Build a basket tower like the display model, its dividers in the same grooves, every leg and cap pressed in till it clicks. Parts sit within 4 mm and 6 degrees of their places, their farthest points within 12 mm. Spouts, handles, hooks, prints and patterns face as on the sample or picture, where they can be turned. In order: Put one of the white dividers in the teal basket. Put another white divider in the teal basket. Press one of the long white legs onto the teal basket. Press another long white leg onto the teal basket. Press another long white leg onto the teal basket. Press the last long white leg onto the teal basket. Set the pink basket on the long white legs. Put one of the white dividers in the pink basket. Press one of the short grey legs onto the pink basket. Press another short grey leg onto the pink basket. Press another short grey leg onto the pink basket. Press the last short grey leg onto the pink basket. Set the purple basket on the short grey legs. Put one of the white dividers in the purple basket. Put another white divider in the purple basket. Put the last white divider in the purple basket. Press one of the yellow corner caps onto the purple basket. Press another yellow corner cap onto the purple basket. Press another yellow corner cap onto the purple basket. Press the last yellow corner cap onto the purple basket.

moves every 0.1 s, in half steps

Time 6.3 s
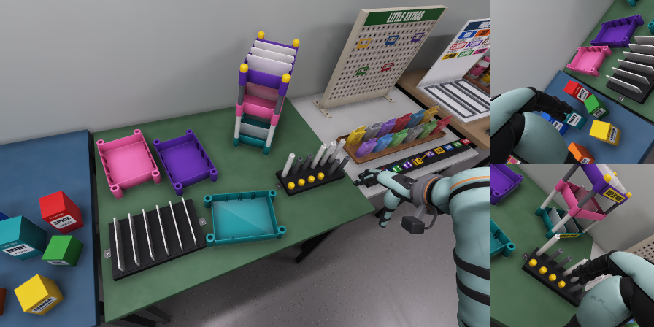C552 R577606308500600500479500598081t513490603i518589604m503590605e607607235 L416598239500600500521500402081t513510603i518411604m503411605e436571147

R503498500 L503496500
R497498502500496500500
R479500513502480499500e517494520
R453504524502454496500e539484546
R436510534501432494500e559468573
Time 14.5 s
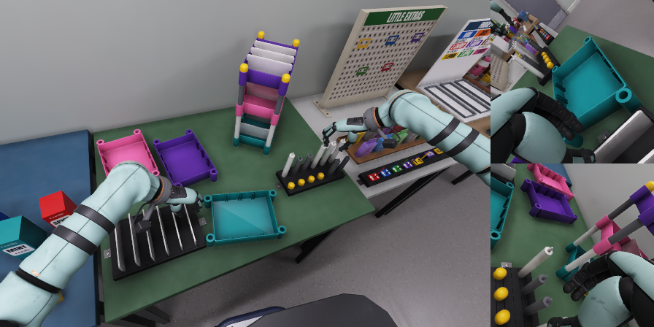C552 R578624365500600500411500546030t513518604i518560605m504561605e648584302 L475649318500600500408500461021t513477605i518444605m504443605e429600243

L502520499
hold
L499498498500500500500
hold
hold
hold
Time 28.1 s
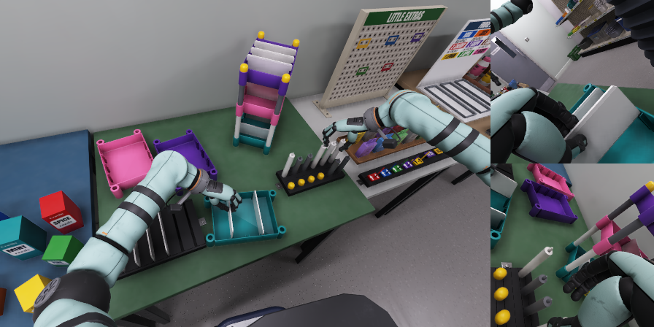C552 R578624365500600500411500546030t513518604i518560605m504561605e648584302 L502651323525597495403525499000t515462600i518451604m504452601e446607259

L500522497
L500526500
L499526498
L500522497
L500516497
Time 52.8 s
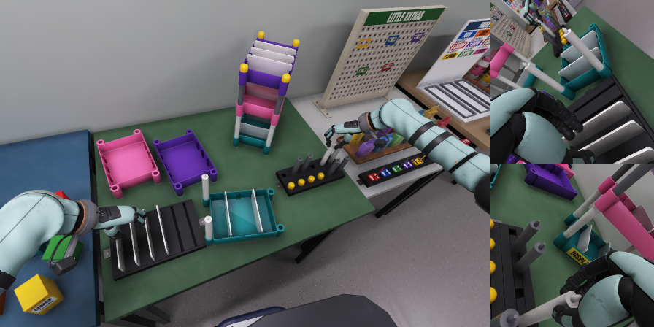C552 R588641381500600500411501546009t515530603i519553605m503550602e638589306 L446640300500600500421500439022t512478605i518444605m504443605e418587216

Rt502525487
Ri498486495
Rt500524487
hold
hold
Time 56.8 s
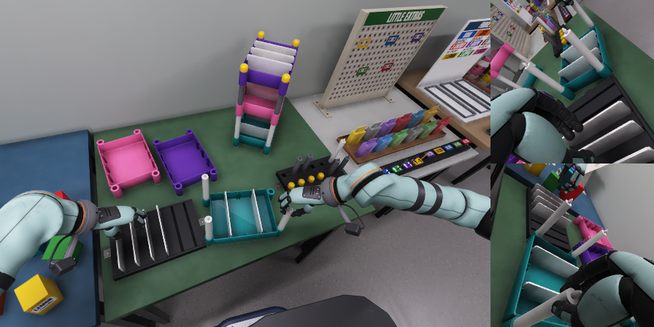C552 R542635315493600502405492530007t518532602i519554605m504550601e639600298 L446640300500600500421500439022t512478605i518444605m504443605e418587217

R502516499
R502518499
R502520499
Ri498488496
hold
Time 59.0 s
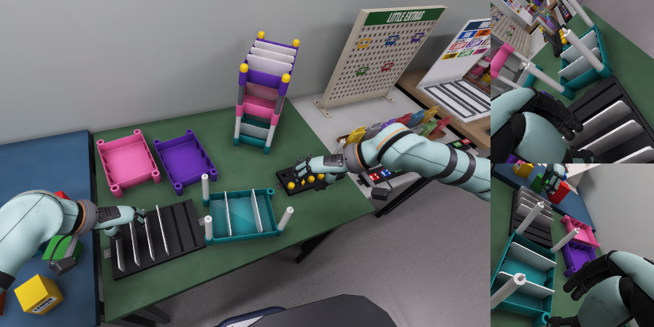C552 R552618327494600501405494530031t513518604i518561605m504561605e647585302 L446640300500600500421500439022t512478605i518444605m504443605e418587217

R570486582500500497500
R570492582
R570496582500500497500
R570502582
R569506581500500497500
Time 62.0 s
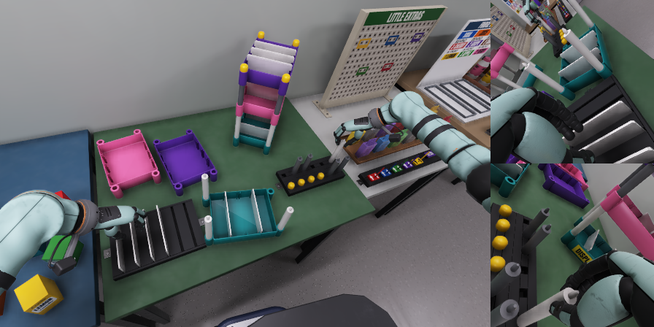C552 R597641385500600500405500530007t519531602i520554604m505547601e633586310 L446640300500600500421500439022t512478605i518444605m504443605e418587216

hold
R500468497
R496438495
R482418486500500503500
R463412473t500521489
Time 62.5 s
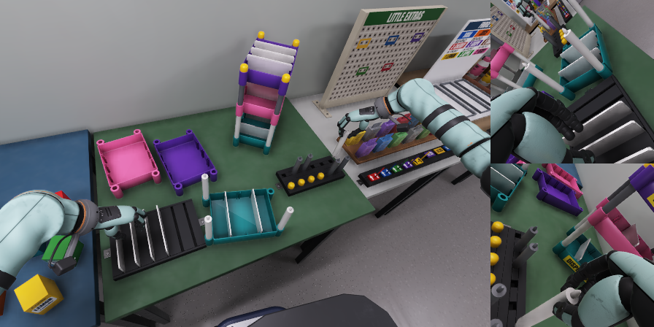C552 R594627383499600500405499530006t516532602i519555604m503547600e638582309 L446640300500600500421500439022t512478605i518444605m504443605e418587216

R442424458500500503500
R425442448501500504500
R414462444
R410478442499500506500
R409490440
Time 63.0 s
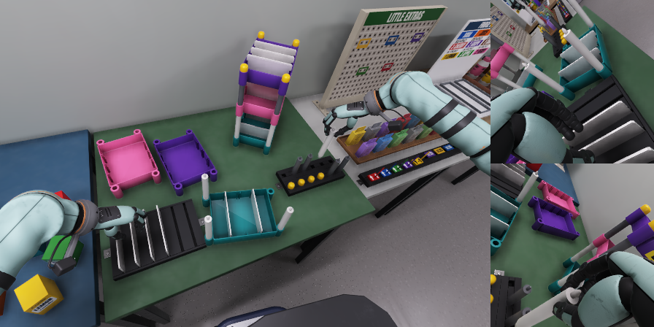C552 R573616369497600501405497530006t516532602i519555604m503547600e643580307 L446640300500600500421500439022t512478605i518444605m504443605e418587216

R409498440499500506500
R408504439499500506500
R411510439499498506500
R412518441501498504500
R414524444501500504500
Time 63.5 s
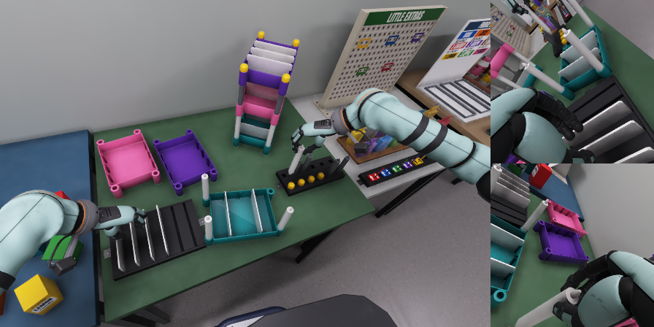C552 R548620352493600501405493530006t516532602i519555604m503547600e637584309 L446640300500600500421500439022t512478605i518444605m504443605e418587217

R427530452
R443536460500500503500
R467536475
R490532490
R500518497
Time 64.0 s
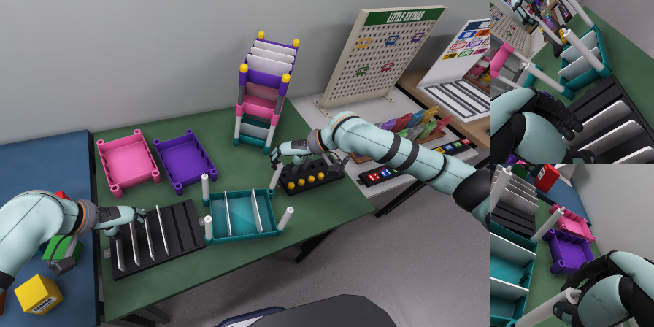C552 R537629345492600500405492530006t516532602i519555604m503547600e629592309 L446640300500600500421500439022t512478605i518444605m504443605e418587217

R503504498501500502500
hold
hold
R500502500497500500500
R498508501495500496500
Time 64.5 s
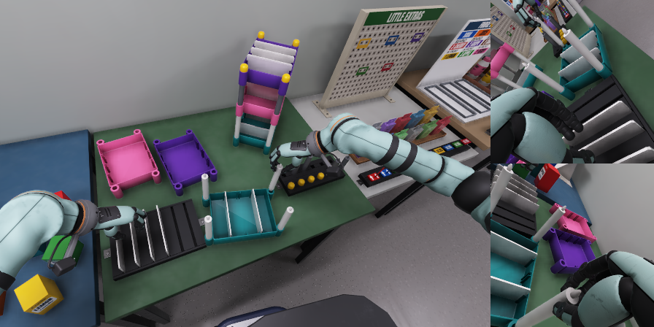C552 R537631345492600499405493530006t516532602i519555604m503547600e629592308 L446640300500600500421500439022t512478605i518444605m504443605e418587216

R501510502
R503512500
R503514498
R503514498
R502512499
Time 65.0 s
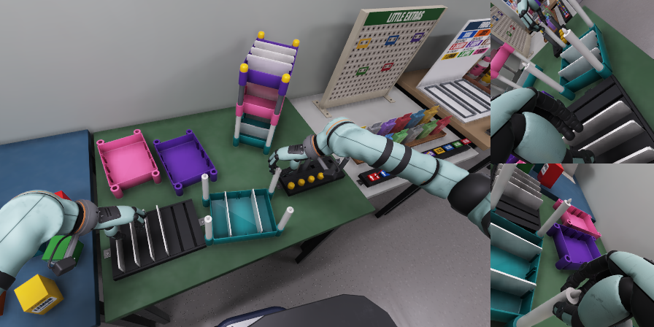C552 R537635345493600498405494530006t516532602i519555604m503547600e628594308 L446640300500600500421500439022t512478605i518444605m504443605e418587216

R500510497
R500512497
R502516499
R504518499
R504518499
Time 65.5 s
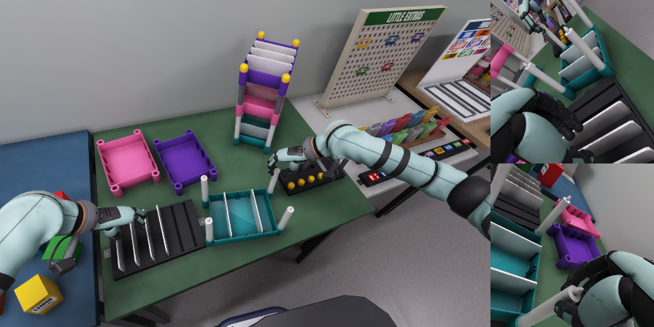C552 R537636345492600499405493530004t516534601i520556604m503545599e627595308 L446640300500600500421500439022t512478605i518444605m504443605e418587217

hold
hold
hold
hold
hold
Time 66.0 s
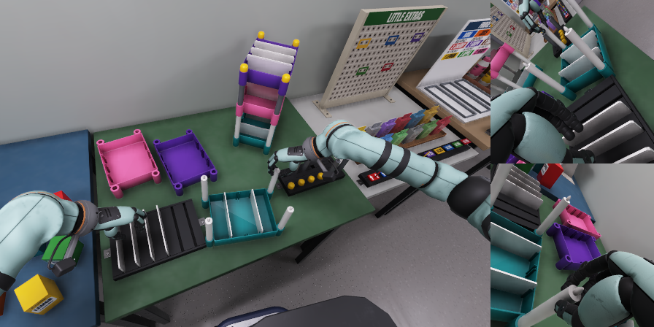C552 R537636345492600499405493530004t516534601i520557604m504545599e627595308 L446640300500600500421500439022t512478605i518444605m504443605e418587217

R503506498t500510496i499492498m500497499 Lt500505500i500494500m500495500
R503496498t500499500i500499500m500499500 L498498504500498500500t500511500i500488500m500489500
R502494499i500501500m500501500 L489498518502490499500t500513500i500487500m500487500
Rt500499500i500501500m500502500 L476494535502480499500m500491500
R502494496t500499500i500502500m500502500 L468488548502472499500
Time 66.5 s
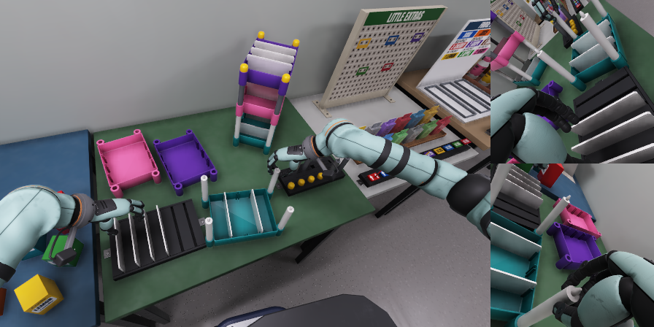C552 R537636345493600498405494530008t517532601i520558604m503547599e628594308 L442640305501600500426501433045t512489605i518432605m504431605e418588219

R502490496t499498500i500502500m500503500 L463484554503466498500
R502472499t498490502i499506501m500509503 L463482554504464499500
R504450499t497488502m500513504 L463480554504464499500
R514432502500502500500i498503501m500512505 L463482552504462499500
R526424508499506498500t498494502i498499500m500506503 L466484552504462499500
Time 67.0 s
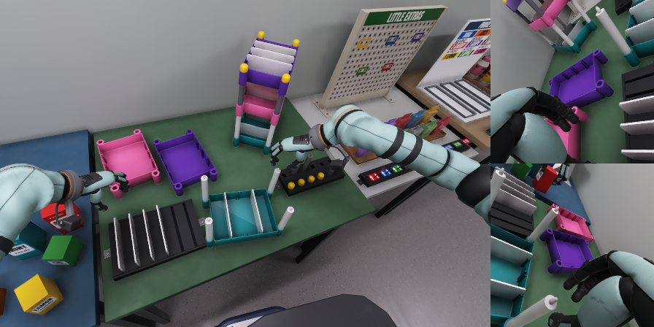C552 R538624346493600499405494531029t514520603i519564606m503560604e630589310 L430636321502600504455504411049t512491605i518430605m504430605e419588226

R551438522500508497500t499497501i499497500 L466488552504464499500
R574456533502508496500t499498501 L466494552504464499500
R584474537499510496500i500498500 L466502552504462502500
R587486538499510496500 L467514549504462502500
R589494537501510494500 L472532543506462501500
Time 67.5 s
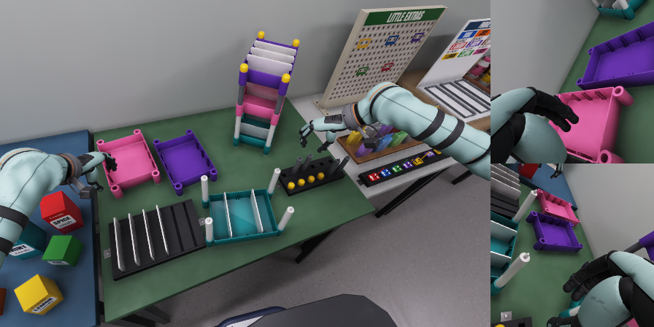C552 R559616356497600500408497540031t513517605i518561605m503561605e641580308 L420637336501600507489507401049t512491605i518430605m504430605e421590236

R586496536501510494500 L476546535506464501500
R576496533500508497500 L485556523504468502500
R566496529500506497500 L493558510504470502500
R550492521500504497500 L497550502502480503500
R534492512500504497500 L500538500501488502500
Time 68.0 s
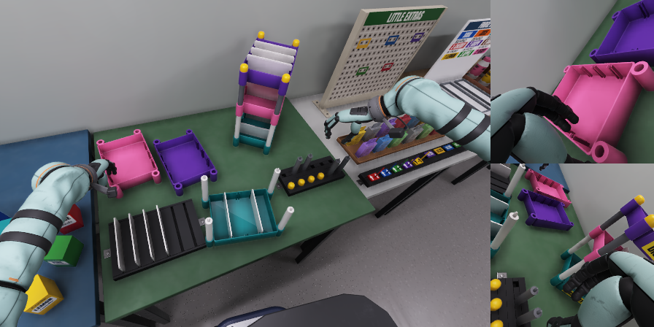C552 R576615364500600500411500545031t513517605i518561605m503561605e649576304 L417652341499600510514510401049t512491605i518430605m504430605e427598241

R516494505 L502520499
R504496499
hold
hold
hold
L500504497
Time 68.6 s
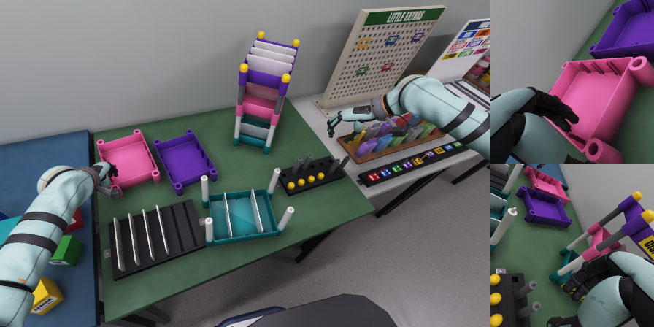C552 R578614365500600500411500546031t513517605i518561605m503561605e650576304 L417654341498599510515510402049t512491605i518430605m504430605e428599241

L500512497
L500522497
L500528497501500502500
L502530499
L502528499
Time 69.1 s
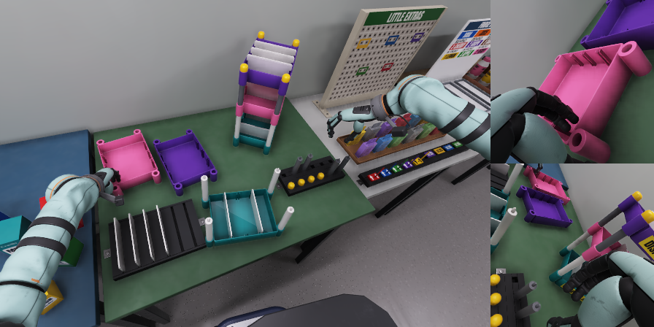C552 R578614365500600500411500546031t513517605i518561605m503561605e650576304 L417661341498599511515511402049t512491605i518430605m504430605e431602242

L502518499
L500510497
L500504497
hold
hold
Lt501493500i499506500m500507500
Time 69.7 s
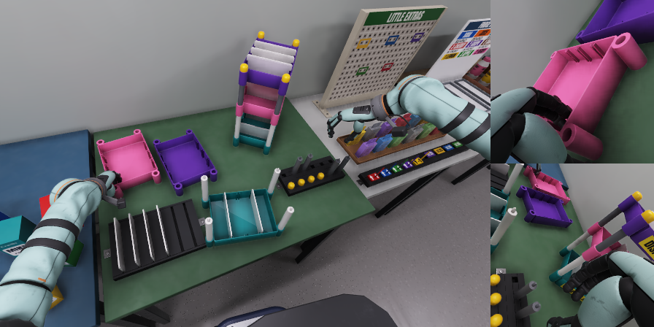C552 R578614365500600500411500546031t513517605i518561605m503561605e650576304 L417665341498599511515511402048t512491605i518430605m504430605e432603243

Lt502481500i500508502m499509502
Lt503477499i501516498m500515496
Lt504472494i501516497m500515495
Lt504472490i500516496m501515494
Lt503472488i499516496m501514493
Li499516496
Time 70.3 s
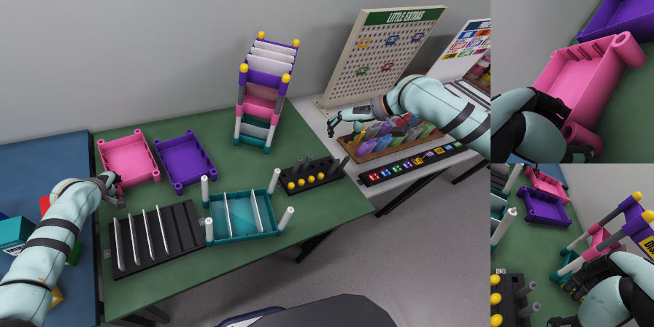C552 R578614365500600500411500546031t513517605i518561605m503561605e650576304 L417665341498599510515511402019t516474605i519440606m504445602e432603243

hold
Lm500513493
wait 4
L500494497
hold
hold
L500468497
L500438497
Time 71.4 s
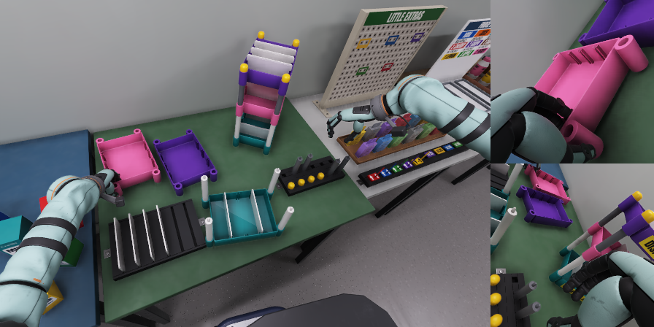C552 R578615365500600500411500546031t513517605i518561605m503561605e650576304 L417660340498599510515510402019t516474605i520440606m504445602e431602242

L502416499500502500500
L503402498502508499500
L512406499503520498500
L520418497504530499500
L529428496504536499500
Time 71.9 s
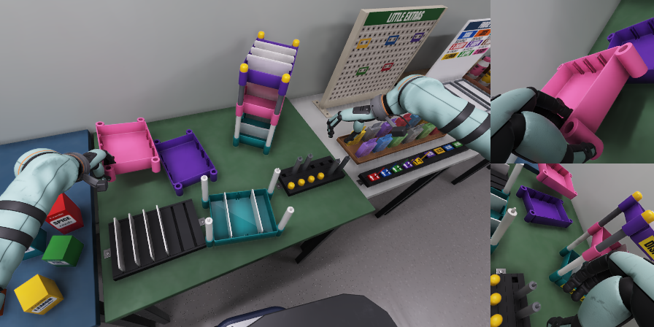C552 R578614365500600500411500546031t513517605i518561605m503561605e650576304 L420639340500599510498510401019t517473604i520439606m504445602e424593239

L535434497505538496500
L538440497505538496500
L539446496503536498500
L541450495503536498500
L542452496505538496500
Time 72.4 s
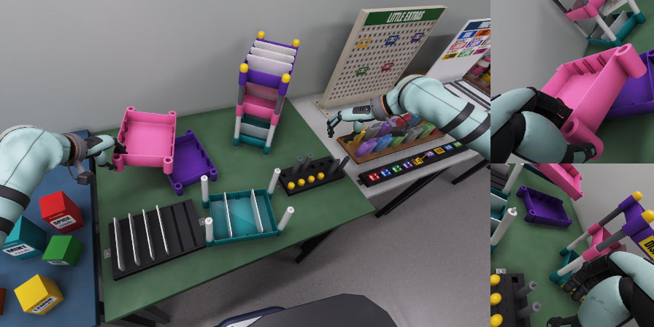C552 R578614365500600500411500546031t513517605i518561605m503561605e650576304 L430625339505599510465511407019t517473604i520439606m504445602e421587241

L544454495505538496500
L544456495504538495500
L545458497504536495500
L546460496504536495500
L546462496502536496500
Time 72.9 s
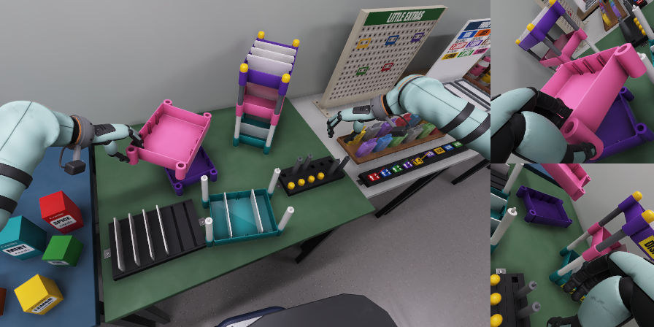C552 R578614365500600500411500546031t513517605i518561605m503561605e650576304 L442615339510599509435513425019t517473604i520439606m504445602e422584246

L546462496502536496500
L546464496504538495500
L549466496502538493500
L549468496501536494500
L551470495500536497500
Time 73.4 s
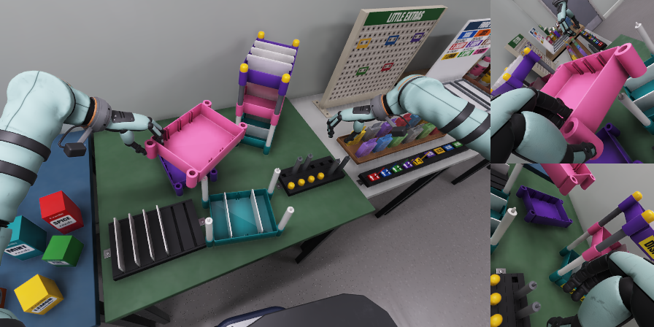C552 R578614365500600500411500546031t513517605i518561605m503561605e650576304 L455607338514599504414515452019t517473604i520439606m504445602e425581255

L551472495502536496500
L552476494501536494500
L554478493499534496500
L555480494499534496500
L558484495499536496500
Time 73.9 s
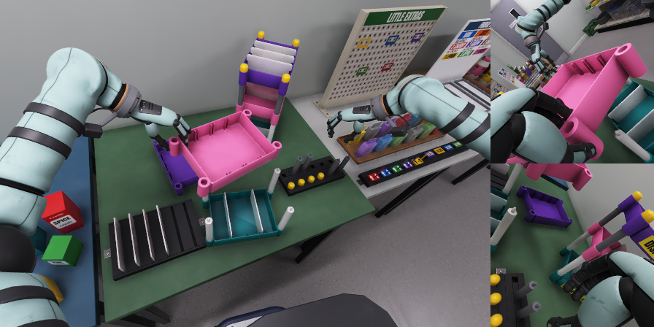C552 R578614365500600500411500546031t513517605i518561605m503561605e650576304 L468603337517599499403516480019t517473604i520439606m504445602e431579265

L561492495499536496500
L560508493498536494500
L555522494500534493500
L541536495501532494500
L524542495499528496500
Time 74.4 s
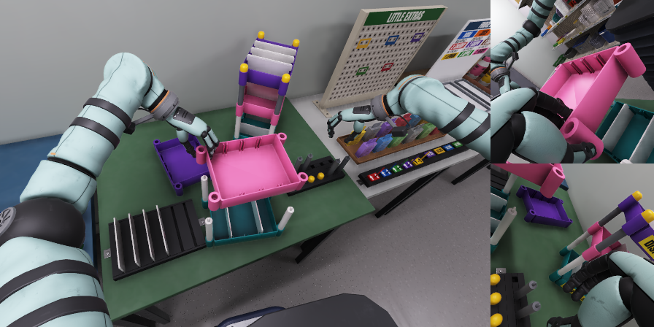C552 R578615365500600500411500546031t513517605i518561605m503561605e650576304 L484609337518598492403519516019t517473604i520438606m504445602e441580275

L509540496499516496500
L502532496500506497500
L499516496499502498500
hold
L500494497
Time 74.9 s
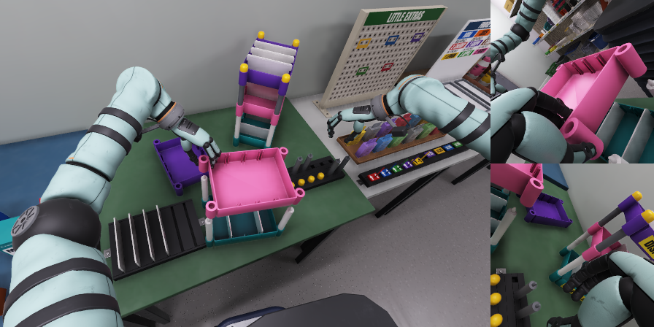C552 R578614365500600500411500546031t513517605i518561605m503561605e650575304 L484616336517598491404519521019t517473604i520438606m504445602e445583277

hold
L500496497499500496500
L499508498495504494500
L499518498491506492500
L499520498491506492500
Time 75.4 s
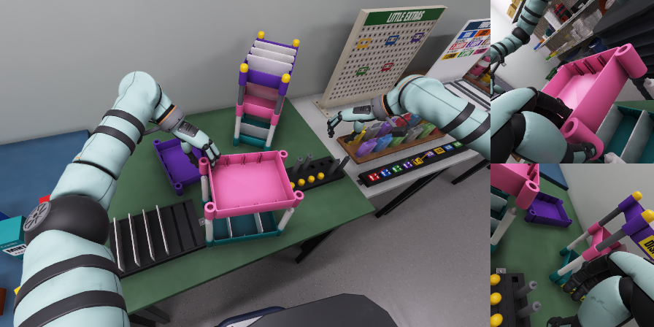C552 R578615365500600500411500546031t513517605i518561605m503561605e650576304 L484619337520597486405523523019t517473604i520438606m504445602e447583278

L499518498492506493500
L498508497
hold
L499494496
hold
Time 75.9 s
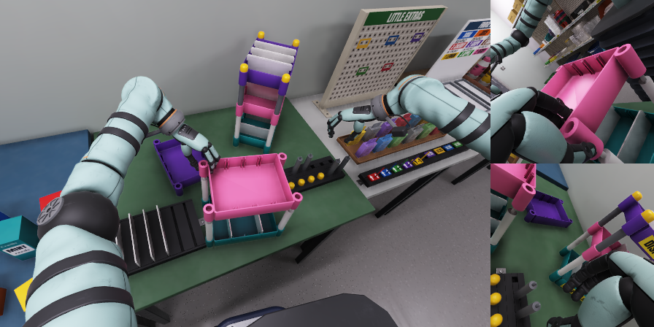C552 R578614365500600500411500546031t513517605i518561605m503561605e650575304 L484621337521596484406525524019t517473604i520438606m504445602e450584280

hold
hold
L499496496
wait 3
L501494494498502497500
hold
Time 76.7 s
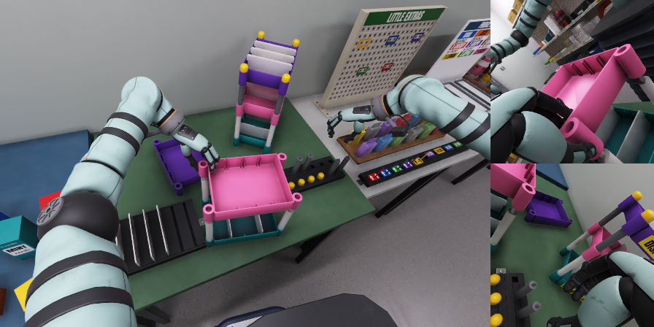C552 R578615365500600500411500546031t513517605i518561605m503561605e650576304 L484622336521596483406525525019t518473604i520438606m504445602e450584280

hold
hold
L500502497
L500510497
L499512496
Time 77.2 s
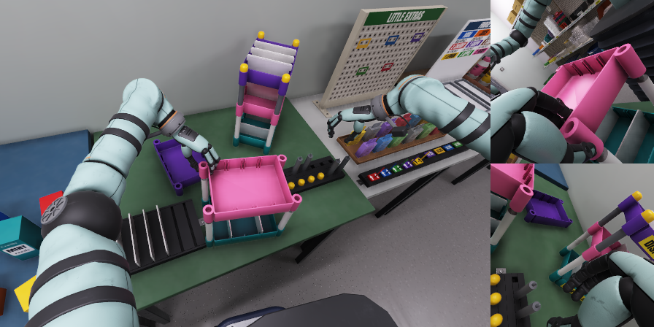C552 R578615365500600500411500546031t513517605i518561605m503561605e650576304 L484623337521596483407525525019t518473604i520438606m504445602e451584280

L499510496
L499508496
L500506497
L500502497
hold
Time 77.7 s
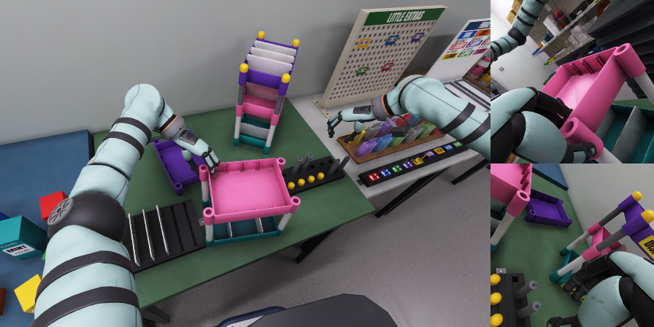C552 R578614365500600500411500546031t513517605i518561605m503561605e650576304 L484626337521596483407525525019t518473604i520438606m504445602e452585281

hold
hold
L501496494501500502500t500486496i500509498m500507497
L501494494t501500500i500501500m500501500
L499494496t500501500i500499500m500499500
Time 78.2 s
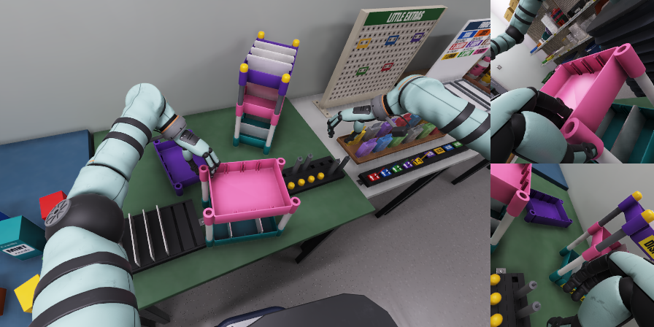C552 R578615365500600500411500546031t513517605i518561605m503561605e650576304 L484626336520597484406524525021t518475605i520438606m505445603e451585280

Lt500501500i500498500m500498500
Lt500501500i500498500m500498500
Lt500502500i500497500m500497500
Lt498512500i499493499m500489501
Lt496518499i499491499m499484502
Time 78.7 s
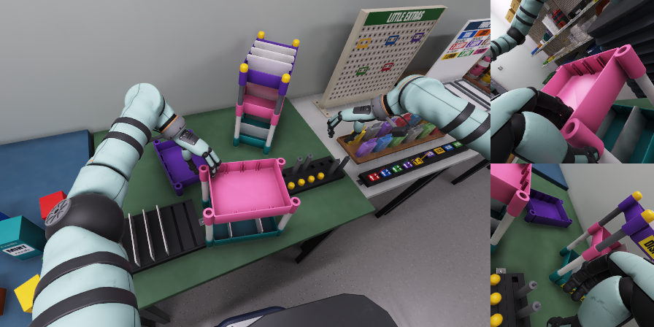C552 R578615365500600500411500546031t513517605i518561605m503561605e650576304 L484626336521596483406524525034t517481605i519432606m505437603e452585280

Lt496514500i499495499m499488502
Lt497507500i499499500m499495501
L500496497t498497500m500502501
L500478497t499489500i499507500m500508500
L499458496t499487500i500511500m500512500
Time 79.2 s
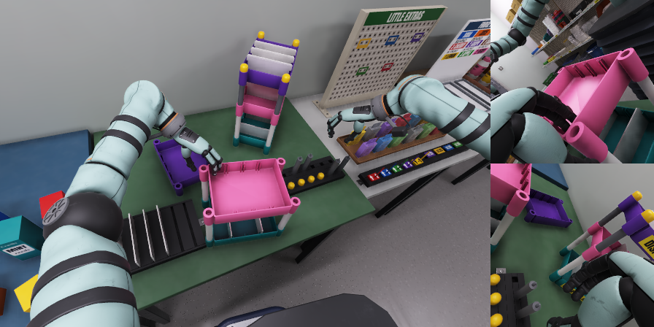C552 R578615365500600500411500546031t513517605i518561605m503561605e650576304 L484624336521596483406525525045t513488605i518430606m504431605e451584280

L493450490500496500500i500511500m500512500
L484454482501492502500t500496500i500505500m500505500
L466476463505486504500t500498500i500506500m500504500
L445500446506476508500t500497499i500504499m500501499
L440520438506472508500t500499500i500502500m500501500
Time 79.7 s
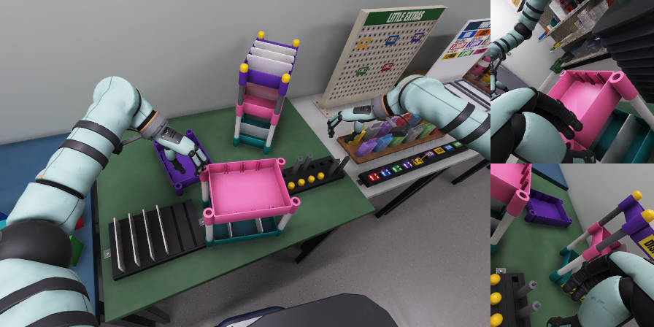C552 R578615365500600500411500546031t513517605i518561605m503561605e650576304 L477617329518598489403520515024t513478605i518442605m504442605e438585269

L441534439506470508500t500498500i500502500m500501500
L448546446505468511500t500495499i500504499m500502500
L455554451504468512500t500501500i500501500m500501500
L460562460503470510500
L467570465501470512500
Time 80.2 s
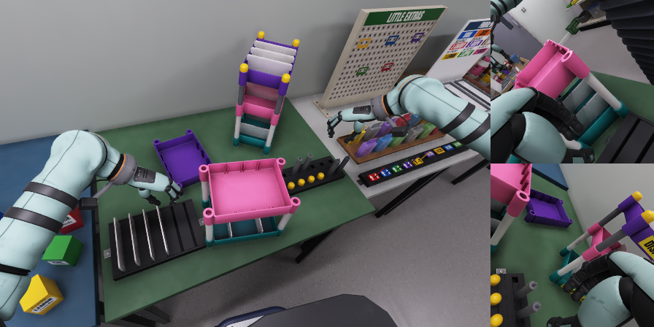C552 R578614365500600500411500546031t513517605i518561605m503561605e650576304 L462633315509600498402509483021t513477604i518444605m504443605e426593245

L474578472502470513500
L481584477502470513500
L488582484502476509500e520546466
L497574492500484507500
L500556497501492504500
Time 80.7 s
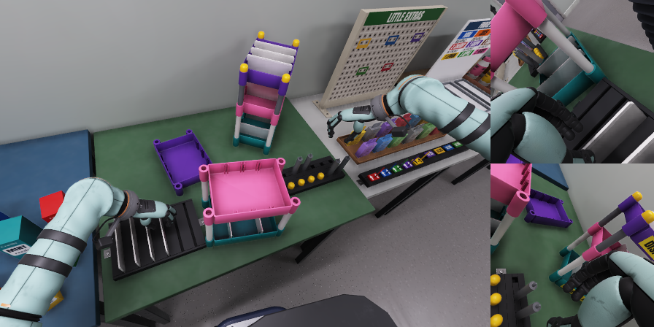C552 R578614365500600500411500546031t513517605i518561605m503561605e650576304 L458655311501600500407500462022t513478604i518444605m504443605e429604233

L500538497
L500520497
hold
hold
hold
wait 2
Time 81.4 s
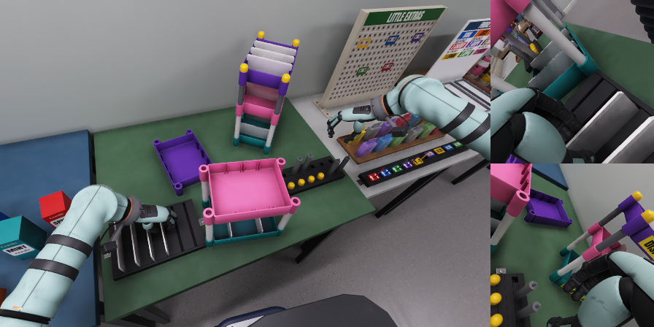C552 R578614365500600500411500546031t513517605i518561605m503561605e650576304 L458659311500600500408500462022t513478604i518444605m504443605e431607232

L501498502
hold
hold
Lt500497500i500503500m500503500
Lt500494500i500506499m500506498
Lt501488497
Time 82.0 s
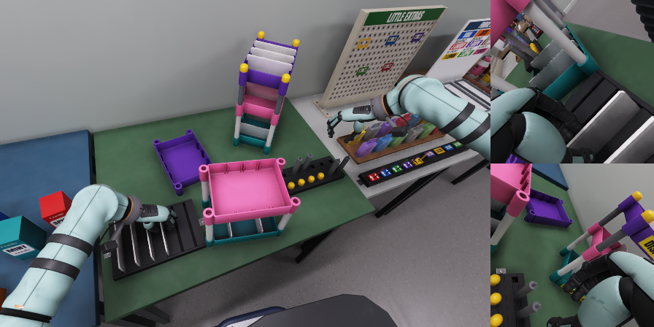C552 R578614365500600500411500546031t513517605i518561605m503561605e650576304 L458659311500600500408500462015t513475604i518447605m504447604e431607233

Lt501488497i500506499m500506498
Lt502489496i500506498m500506497
Lt502489496i500506498m500505497
Lt502489495i500506498m500505497
Li500506498m500505497
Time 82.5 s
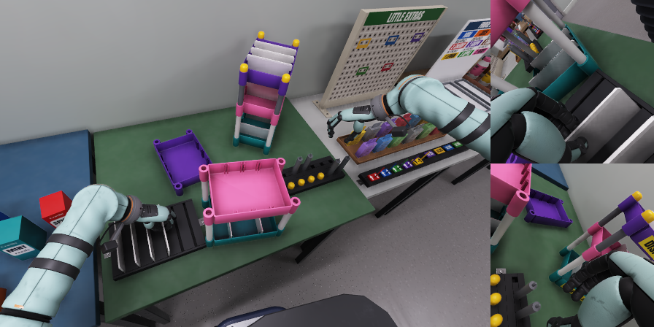C552 R578614365500600500411500546031t513517605i518561605m503561605e650576304 L458659311500600500408500462000t514464601i518452604m504452602e431607233

Lt501490495
hold
hold
L500468497
L500438497
L500416497
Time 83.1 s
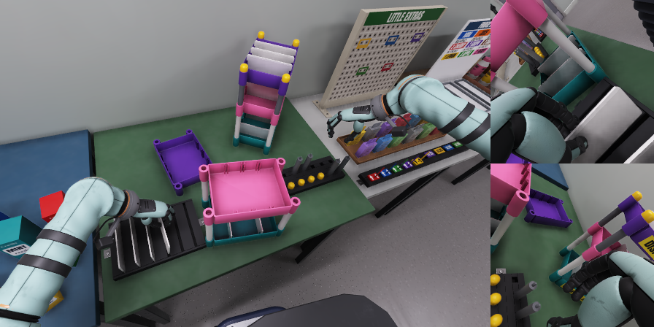C552 R578614365500600500411500546031t513517605i518561605m503561605e650576304 L458650311500600500408500462000t515464601i519452604m503452601e429604232

L502400499
L508394501500504497500
L518394504501508494500
L535402507500510493500
L550408511500512490500
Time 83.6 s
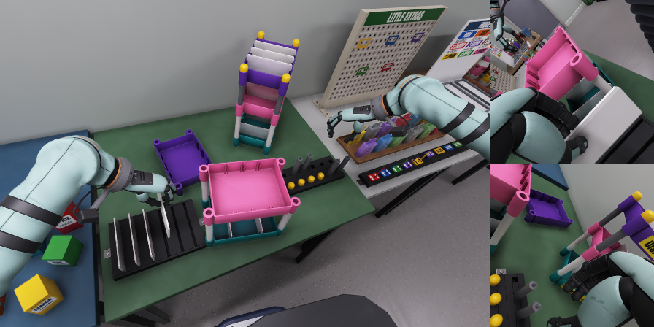C552 R578614365500600500411500546031t513517605i518561605m503561605e650576304 L464623312504600501406504467000t515464601i519452604m503452601e422591237

L563416516500514490500e509482550
L572424517500514490500
L580434518502514489500
L586442519502514489500
L590450521500514490500
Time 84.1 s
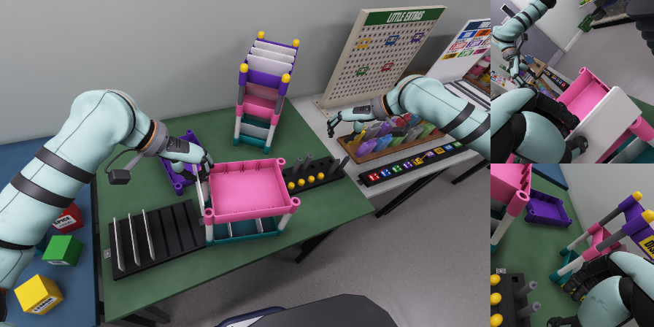C552 R578614365500600500411500546031t513517605i518561605m503561605e650576304 L486605318513599500403513481000t515464601i519452604m503452601e426586252

L593458521500514490500
L595470522500512490500
L595486522500512490500
L579510516501510492500
L558530512501508494500
